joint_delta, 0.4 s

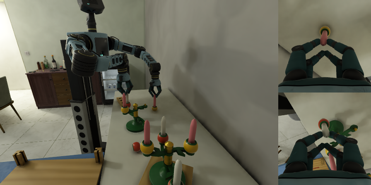R joints 68 54 -89 138 65 -89 86, 315 -145 216, 7 -2 -100, 100 -3 7, 12, tips 18 -11 130, 19 17 131, -19 5 131, -19 -6 131. L joints 73 20 -98 79 -104 71 -135, 498 57 130, 3 -3 -100, -95 30 -4, 12, tips 19 11 130, 19 -17 130, -19 -5 131, -19 6 131. Torso joints 834. Base. Camera 584 -953 532, -20 92 -35, 98 20 -2

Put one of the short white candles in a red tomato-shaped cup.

R484495486487474513498488t500509496i501485494m500484491r500516492 L487491494480494486494488t500491496i500515494m500516491r500483491
